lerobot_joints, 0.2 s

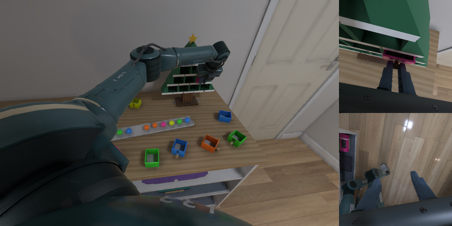R joints 19 125 -41 134 105 -56 36, 248 -420 118, -1 0 -100, -26 -97 1, 60. L joints 96 28 -98 53 -113 80 -104, 687 332 173, 35 39 -85, 75 -66 1, 12. Torso joints 404. Base. Head 41 41. Camera 93 55 490, 57 50 -66, 66 -75 0
{"right_j1.pos": 19.1, "right_j2.pos": 125.0, "right_j3.pos": -41.3, "right_j4.pos": 133.8, "right_j5.pos": 104.6, "right_j6.pos": -56.0, "right_j7.pos": 35.9, "right_grip.pos": 54, "left_j1.pos": 95.7, "left_j2.pos": 27.8, "left_j3.pos": -98.0, "left_j4.pos": 52.6, "left_j5.pos": -113.4, "left_j6.pos": 80.0, "left_j7.pos": -103.8, "left_grip.pos": 11, "t1.pos": 403.8, "forward.pos": 0.0, "left.pos": 0.0, "turn_left.pos": 0.0, "pan.pos": 41.0, "tilt.pos": 40.9}

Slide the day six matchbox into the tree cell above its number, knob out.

{"right_j1.pos": 19.2, "right_j2.pos": 125.0, "right_j3.pos": -41.4, "right_j4.pos": 133.9, "right_j5.pos": 104.6, "right_j6.pos": -56.0, "right_j7.pos": 35.9, "right_grip.pos": 54, "left_j1.pos": 95.3, "left_j2.pos": 26.7, "left_j3.pos": -97.7, "left_j4.pos": 48.4, "left_j5.pos": -113.0, "left_j6.pos": 78.7, "left_j7.pos": -106.5, "left_grip.pos": 24, "t1.pos": 403.8, "forward.pos": -0.1, "left.pos": 0.1, "turn_left.pos": 0.0, "pan.pos": 41.0, "tilt.pos": 40.9}
